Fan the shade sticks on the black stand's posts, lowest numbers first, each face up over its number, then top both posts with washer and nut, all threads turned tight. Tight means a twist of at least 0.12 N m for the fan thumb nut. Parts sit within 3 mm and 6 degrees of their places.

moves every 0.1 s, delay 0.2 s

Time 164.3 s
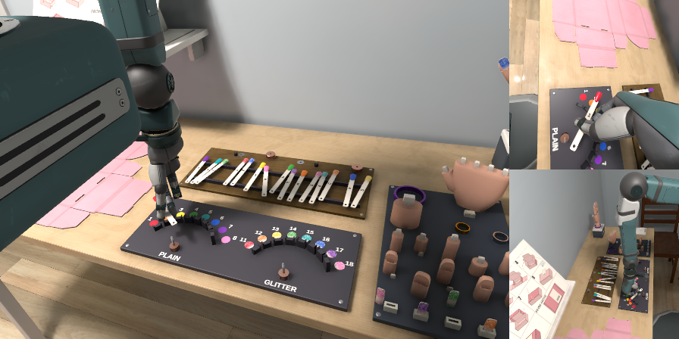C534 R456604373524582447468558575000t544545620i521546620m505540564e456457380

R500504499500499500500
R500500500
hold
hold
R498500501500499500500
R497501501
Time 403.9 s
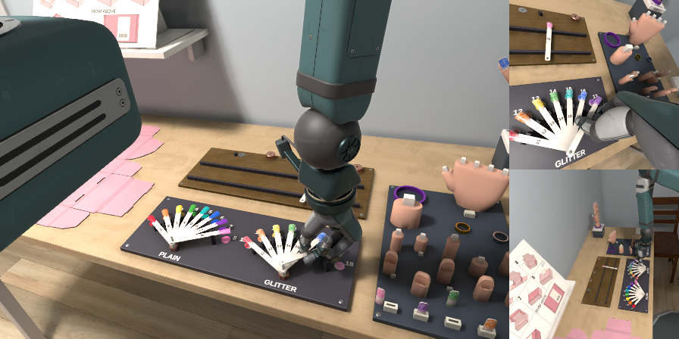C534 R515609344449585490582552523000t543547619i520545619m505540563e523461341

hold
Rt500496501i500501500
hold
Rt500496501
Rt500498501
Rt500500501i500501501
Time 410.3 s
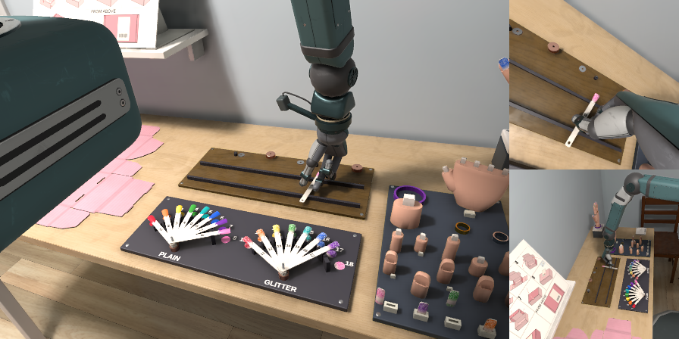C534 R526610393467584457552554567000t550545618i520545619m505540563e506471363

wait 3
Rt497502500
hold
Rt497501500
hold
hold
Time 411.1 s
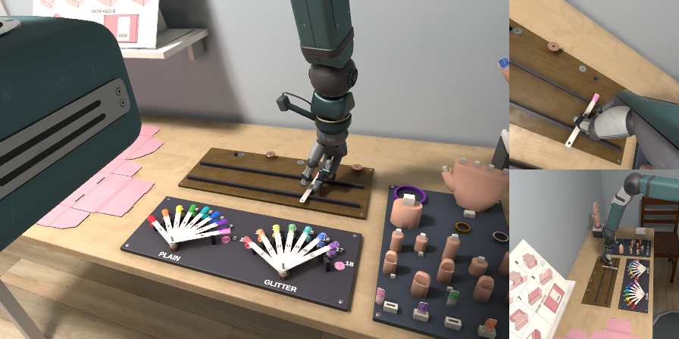C534 R526610393467584457552554567000t547547618i520545619m505540563e506471363

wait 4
R499501500499501501500t500501500
R499502500498502502500
R499505500
R500506500t500499500
R500507500t500499500
R500507500
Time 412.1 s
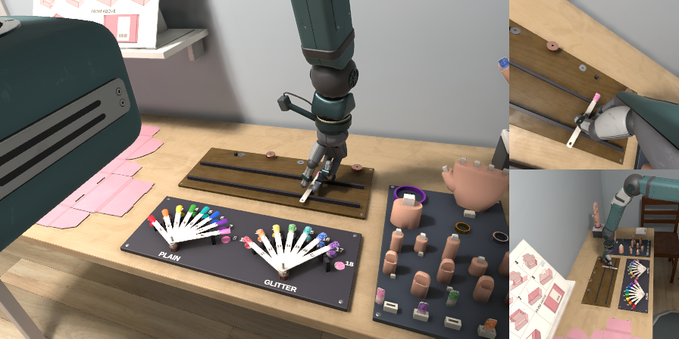C534 R526612393465583456552556565000t547548618i520545619m505540563e506474364

hold
Rt500501500
hold
hold
Rt497500501
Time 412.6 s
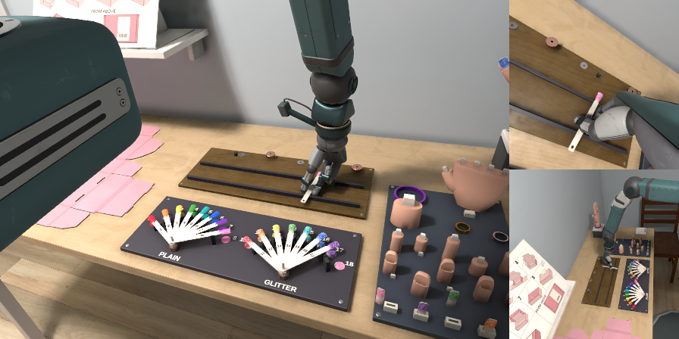C534 R526614393465583456552556565000t547547618i520545619m505540563e506475364

Rt497499501
Rt497499501
Rt497498501i500499500
Rt497498501
hold
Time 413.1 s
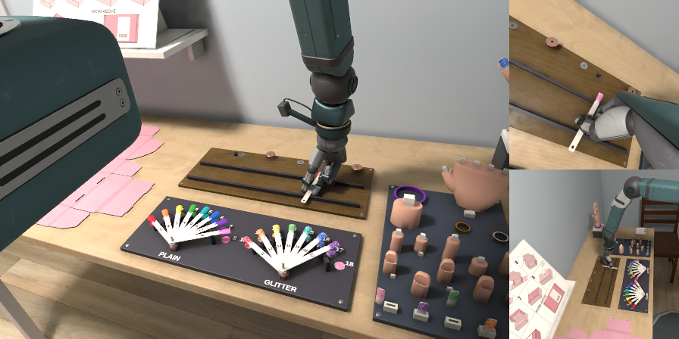C534 R526614393465583456552556565000t544546619i520545619m505540563e506475364

Rt498500500
Rt498502500i500501500
Rt499503499
hold
hold
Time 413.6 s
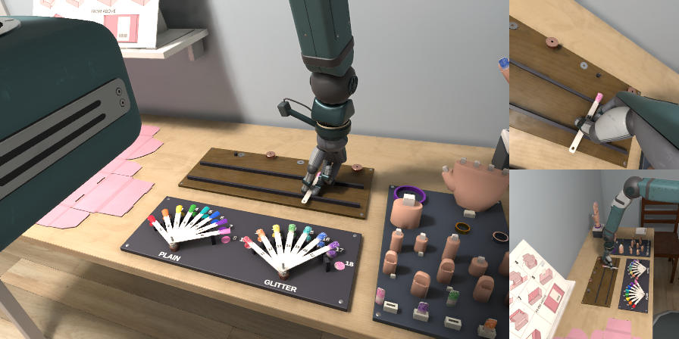C534 R526614393465583456552556565000t543546619i520545619m505540563e506475364

R500498500
R500496500
R500495500
R500494500
R500494500
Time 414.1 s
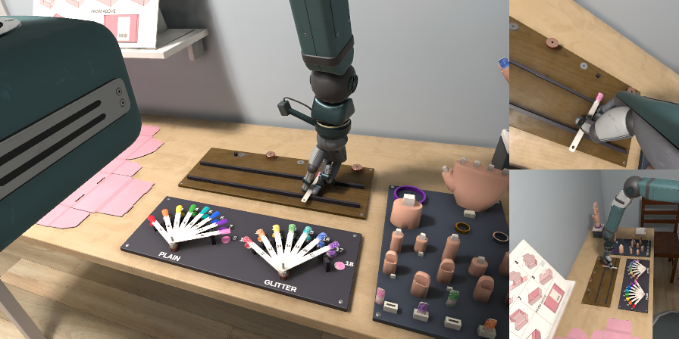C534 R526612393465583456552556565000t543547619i520546619m505540563e506474364

R500494500
R500496500
R500498500
hold
hold
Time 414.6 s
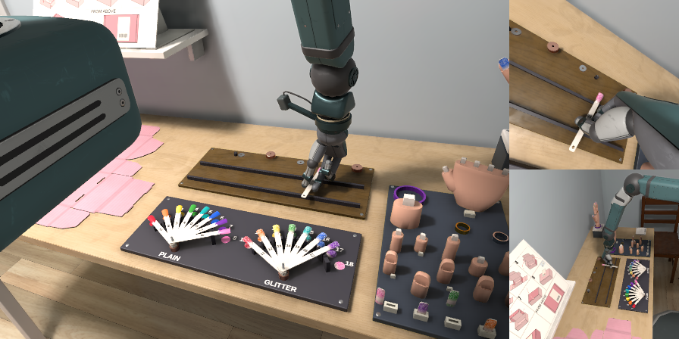C534 R526610393465583456552556565000t543547619i520546619m505540563e506472364

R500489498
R499479493500502500500
R497479481501508499500
R495487468502514499500
R495494462502517499500
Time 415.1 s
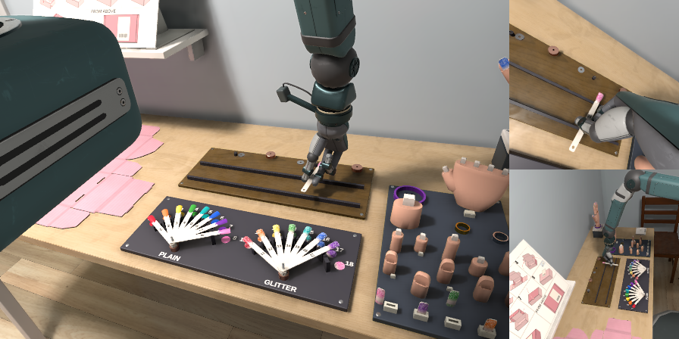C534 R525603388463584460557555561000t543547619i520546619m505540563e506464362

R495498461502518499500
R494500462502518499500
R494500462502517499500
R495500463502517499500
R495500464502518499500
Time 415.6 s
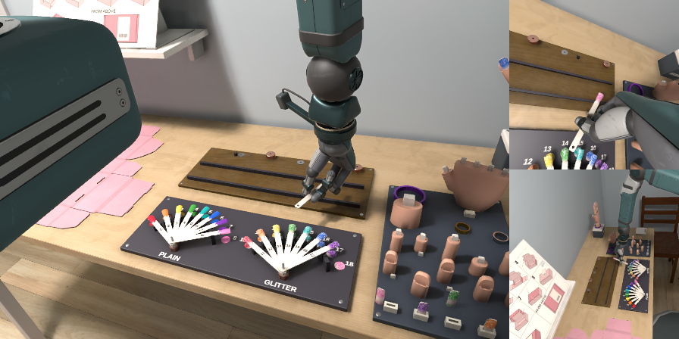C534 R522602371455586476573551545000t543547619i520546619m505540563e512457354

R495500464502518500500
R495500465502517500500
R495500466502517499500
R495500467502517499500
R495501468502517499500
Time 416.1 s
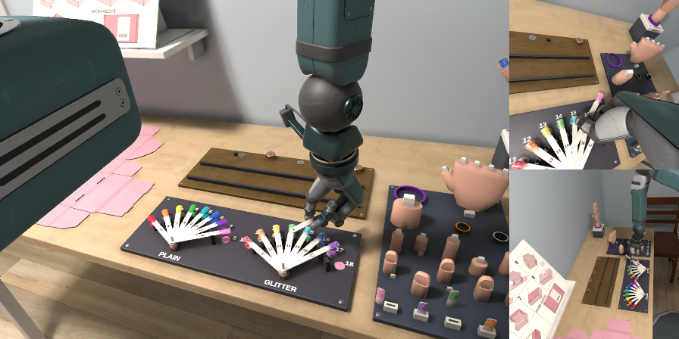C534 R519602353451587494585549521000t543547619i520546619m505540563e518455345

R496503469502516499500
R497507476501513499500
R498509485501508500500
R499507493
R500503498500501500500
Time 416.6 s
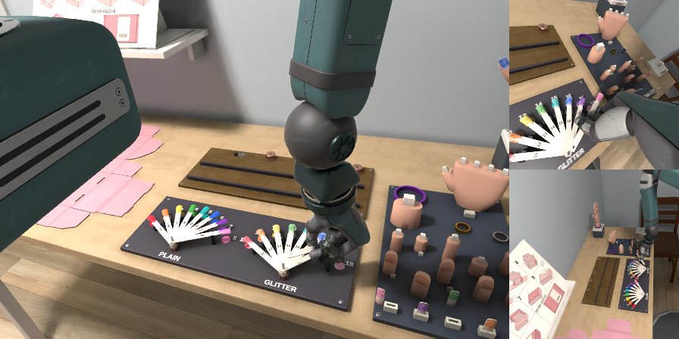C534 R517605341453588509588547501000t543547619i520546619m505540563e524458337

hold
hold
R497500500500499500500
R494500501
R492500501500498500500
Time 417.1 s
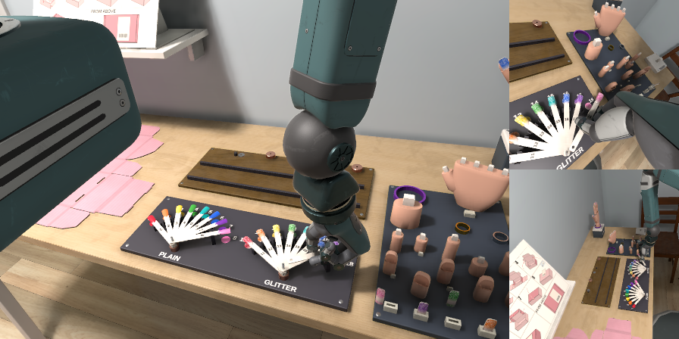C534 R516606340453588509588547501000t543547619i520546619m505540563e525459336

R493500501
R496501501
R499503501
R500504500
R500504500
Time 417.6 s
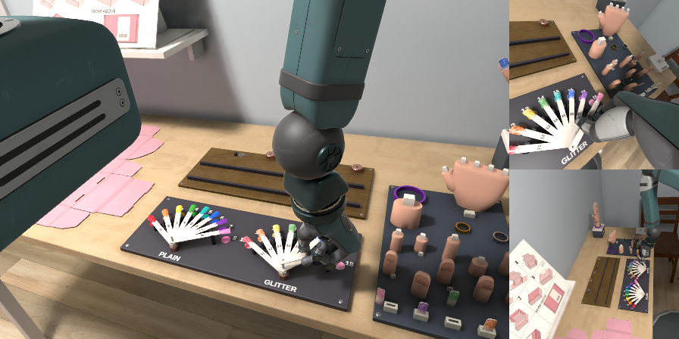C534 R514606341453588509588547502000t543547619i520546619m505540563e524459338

hold
R500502500
R500502500
R500502500
hold
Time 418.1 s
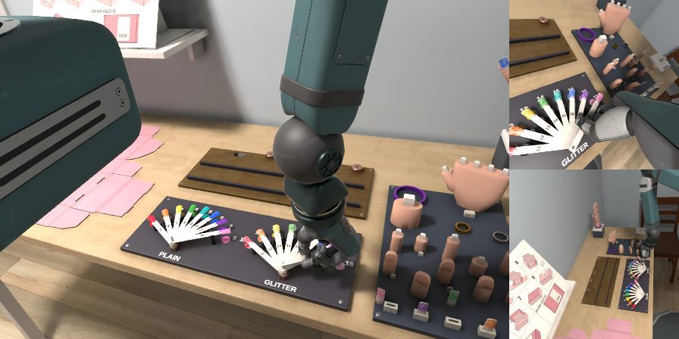C534 R514608341453588509588547502000t543547619i520546619m505540563e524461338

hold
hold
R500498500
R500496500
R499496500
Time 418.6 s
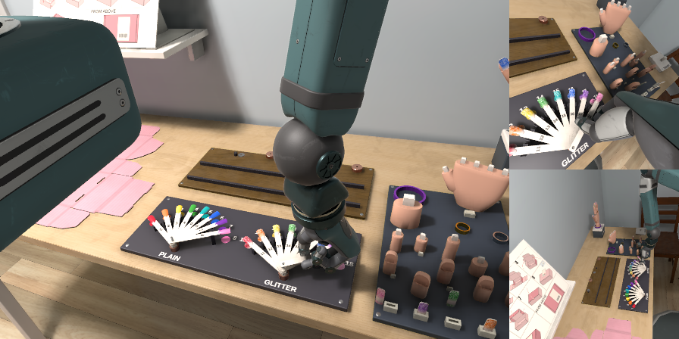C534 R514608341453588509588547502000t543547619i520546619m505540563e524461338

R500497499
R505497498500501500500
R510497498500502500500
R508498499
hold
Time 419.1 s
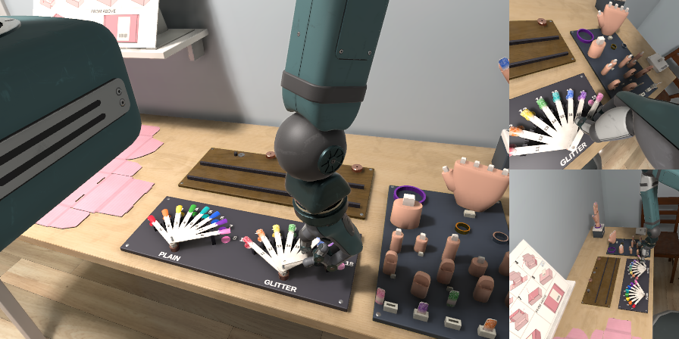C534 R516606340453588510588547501000t543547619i520546619m505540563e525459337

hold
hold
R498502500500499500500
R495503501500497500500
R493504502500496500500
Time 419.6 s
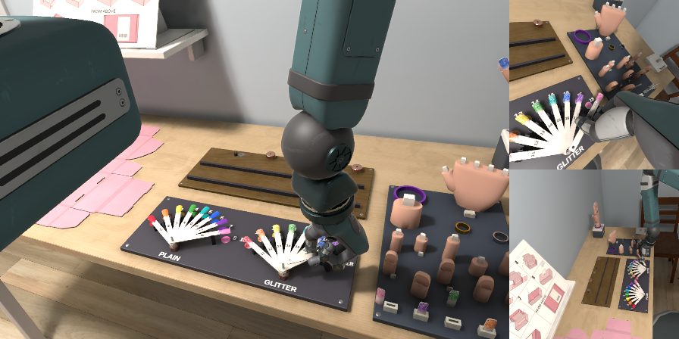C534 R516606340453588509588547501000t543547619i520546619m505540563e525459336

R493503502500496500500
R496504501500497500500
R498504500
R500504500
R500503500
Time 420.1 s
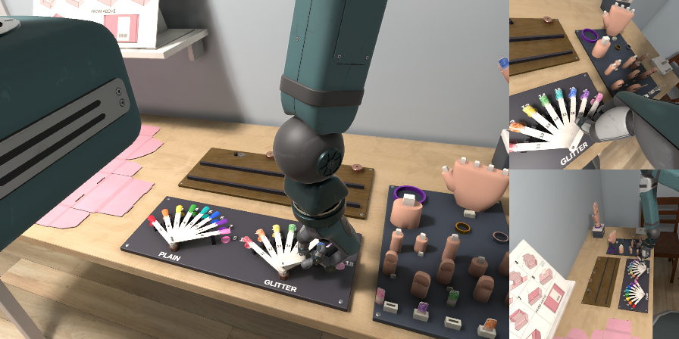C534 R513608341453588506588547506000t543547619i520546619m505540563e524461339

R500503500
hold
R500502500
R500502500t498499501i500499500
Rt498500501
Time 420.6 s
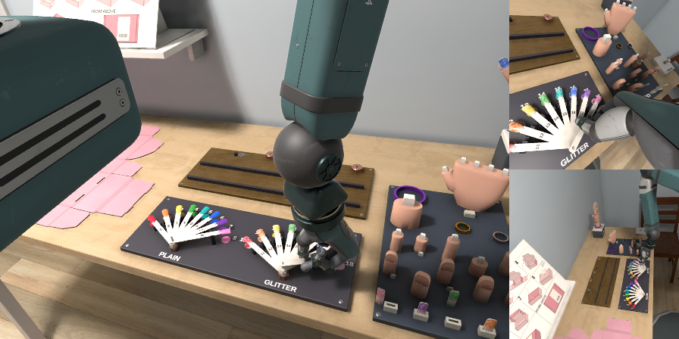C534 R513609341453588506588547506000t543547618i520546619m505540563e525462339

hold
R500502499
hold
Rt499501500i500501500
R500500500
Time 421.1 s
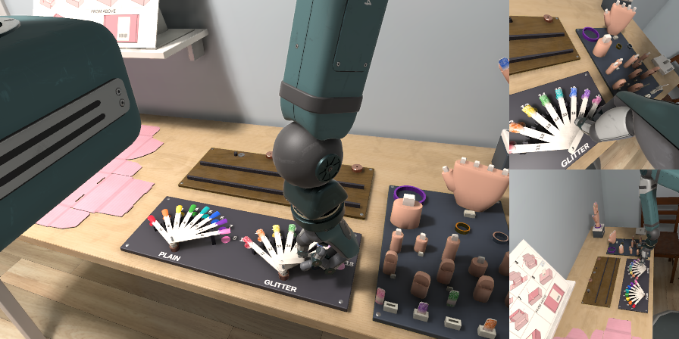C534 R513609341453588507588547506000t543546619i520545619m505540563e524463339

hold
Ri500501501
hold
hold
hold
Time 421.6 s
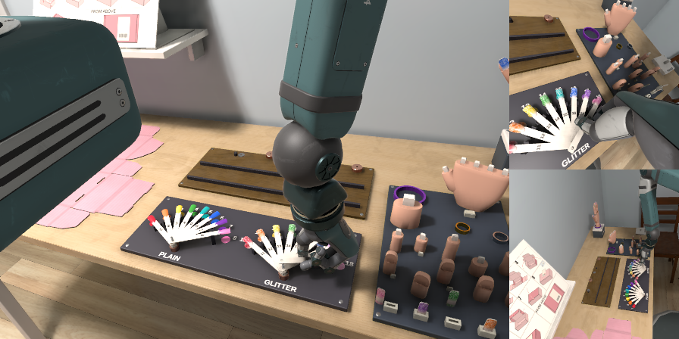C534 R513609341453588506588547506000t544547619i520545620m505540563e524462339

hold
R500499500
R501499500500498499500
R502500499500497499500
hold
R501500500500499500500
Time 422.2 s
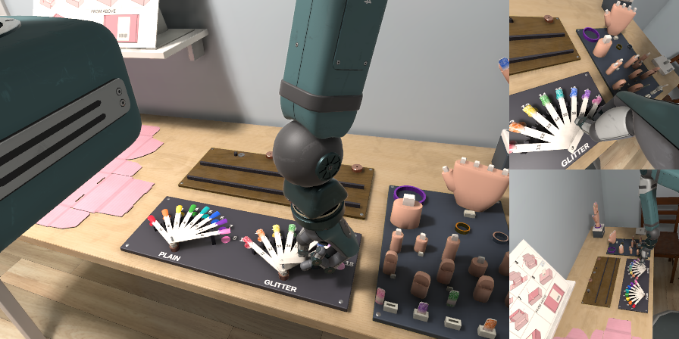C534 R514609341453588506588546507000t543547619i520546620m505540563e524462339

R500500500
hold
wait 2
R500500500501500499500
R499500499501500497500
R499500499502500497500
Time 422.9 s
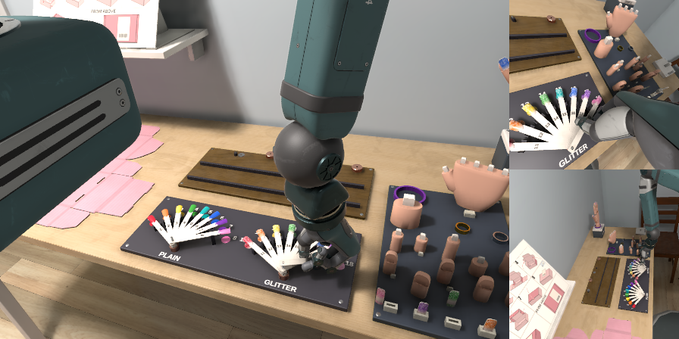C534 R514609341454588505588546508000t543547619i520546620m505540563e524462339

R499501499502500496500
R500501500502500496500
hold
R500501500
hold
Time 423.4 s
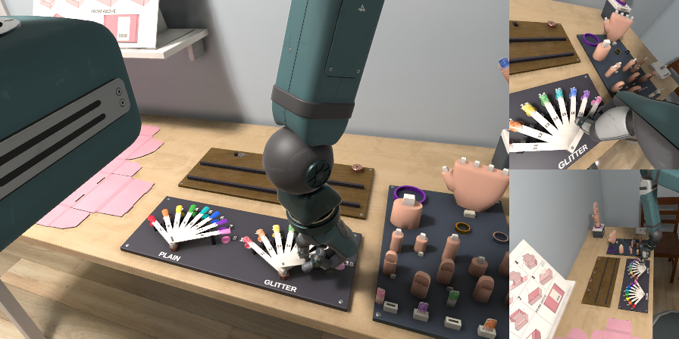C534 R514609341459591508591540510000t543547619i520546620m505540563e525464339

hold
hold
R500500500
hold
hold
hold
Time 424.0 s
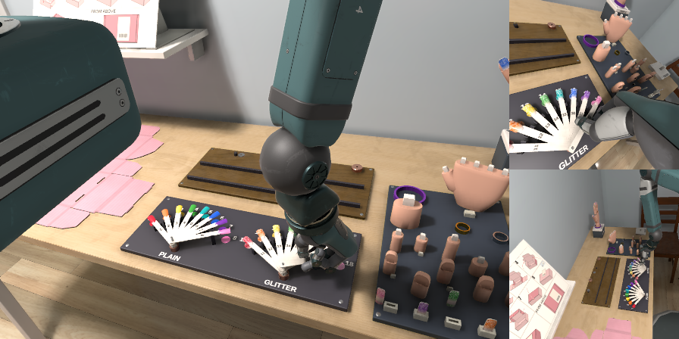C534 R514609341459591508591540510000t543547619i520546620m505540563e525464339

hold
R500501499502500497500
R500501499503500494500
Rt499500500
hold
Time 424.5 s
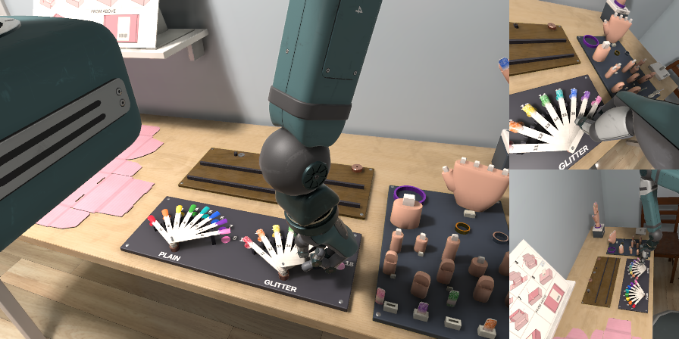C534 R514609341463592510593536511000t544547619i520546620m505540563e525465339

hold
hold
hold
R500500500t500498501
Rt501499501
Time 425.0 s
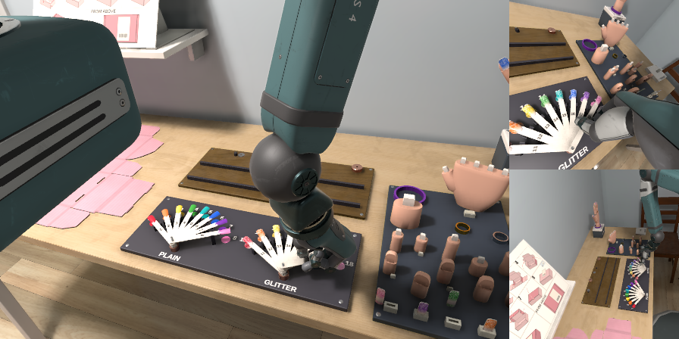C534 R514609341464593511593535511000t544547619i520546620m505540563e525465339

hold
hold
Rt501500500
hold
Rt501499500
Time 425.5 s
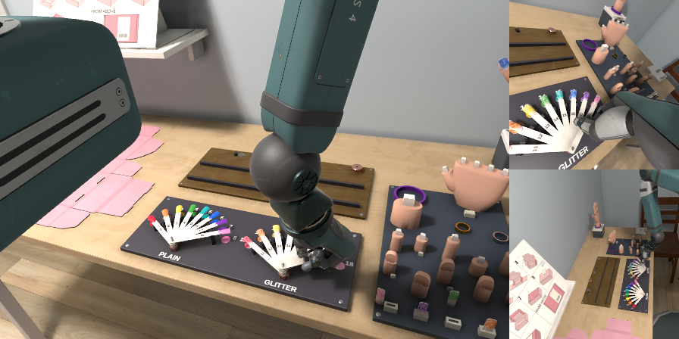C534 R514609341464593511593535511000t545546620i520546620m505540563e525465339

hold
Rt501499500
hold
hold
R500500499t509501497i500499499
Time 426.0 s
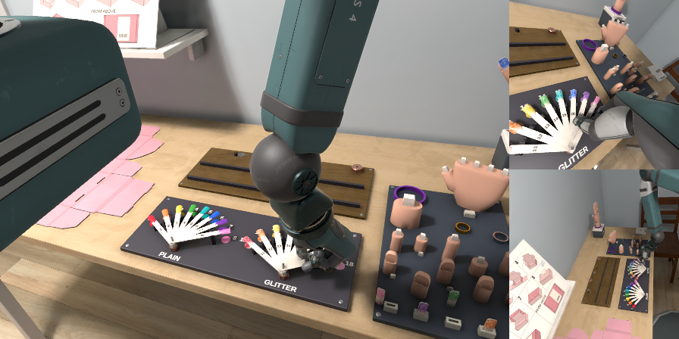C534 R514609341464593510593535511000t547545619i520546620m505540563e525465339

R501500499
R501500499
Rt502500499
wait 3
R500498499498502505500
R501497498495503511500
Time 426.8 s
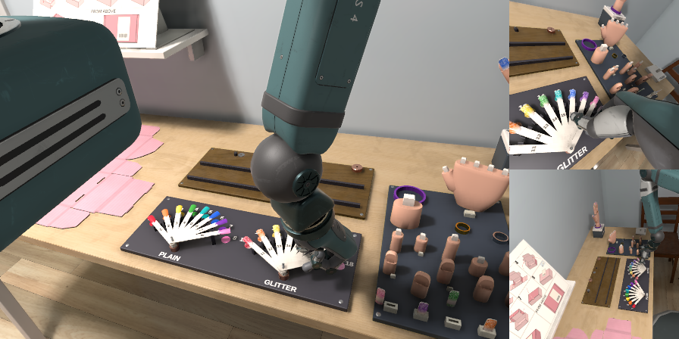C534 R514609341464593510593535511000t555545616i520545619m505540563e525465339

R502496498493503513500
R502496498493502513500
R502496496493502513500
R503497494494502512500
R502501493496501508500
